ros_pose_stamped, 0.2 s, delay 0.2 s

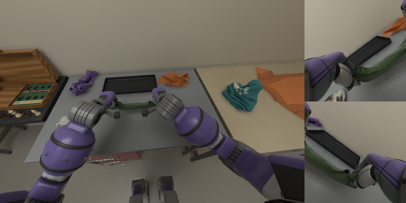R 447 -54 899, 20 1 -98, 98 6 20, 0, tips 14 40 125, 24 51 126, 3 49 125, -10 43 56. L 447 161 896, 20 -1 -98, -98 3 -20, 0, tips 15 -37 125, 24 -52 126, 5 -50 126, -10 -44 55. Base. Head -5 55. Camera 142 -6 1342, 57 -5 -82, -9 -100 0
right_pose: {position: {x: 0.4472, y: -0.0540, z: 0.8988}, orientation: {x: 0.683, y: 0.723, z: 0.072, w: 0.069}}
right_gripper: {position: 0.0000}
right_thumb: {thumb_x: 0.0140, thumb_y: 0.0396, thumb_z: 0.1252}
right_index: {index_x: 0.0238, index_y: 0.0506, index_z: 0.1258}
right_middle: {middle_x: 0.0033, middle_y: 0.0488, middle_z: 0.1253}
right_ring: {ring_x: -0.0099, ring_y: 0.0433, ring_z: 0.0556}
left_pose: {position: {x: 0.4469, y: 0.1606, z: 0.8959}, orientation: {x: -0.693, y: 0.714, z: -0.072, w: 0.069}}
left_gripper: {position: 0.0000}
left_thumb: {thumb_x: 0.0152, thumb_y: -0.0369, thumb_z: 0.1253}
left_index: {index_x: 0.0237, index_y: -0.0520, index_z: 0.1262}
left_middle: {middle_x: 0.0050, middle_y: -0.0496, middle_z: 0.1264}
left_ring: {ring_x: -0.0100, ring_y: -0.0437, ring_z: 0.0554}
base: {forward: 0.0000, left: 0.0000, turn_left: 0.000}
head: {pan: -0.086, tilt: 0.958}

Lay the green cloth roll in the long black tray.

right_pose: {position: {x: 0.4509, y: -0.0527, z: 0.9007}, orientation: {x: 0.683, y: 0.723, z: 0.078, w: 0.071}}
right_thumb: {thumb_x: 0.0177, thumb_y: 0.0666, thumb_z: 0.1137}
right_index: {index_x: 0.0198, index_y: 0.0367, index_z: 0.1198}
right_middle: {middle_x: 0.0052, middle_y: 0.0386, middle_z: 0.1194}
right_ring: {ring_x: -0.0099, ring_y: 0.0427, ring_z: 0.0557}
left_pose: {position: {x: 0.4495, y: 0.1619, z: 0.8978}, orientation: {x: -0.692, y: 0.714, z: -0.076, w: 0.073}}
left_thumb: {thumb_x: 0.0181, thumb_y: -0.0653, thumb_z: 0.1136}
left_index: {index_x: 0.0199, index_y: -0.0372, index_z: 0.1200}
left_middle: {middle_x: 0.0050, middle_y: -0.0362, middle_z: 0.1188}
left_ring: {ring_x: -0.0100, ring_y: -0.0430, ring_z: 0.0557}
base: {forward: 0.0000, left: -0.0001, turn_left: 0.000}
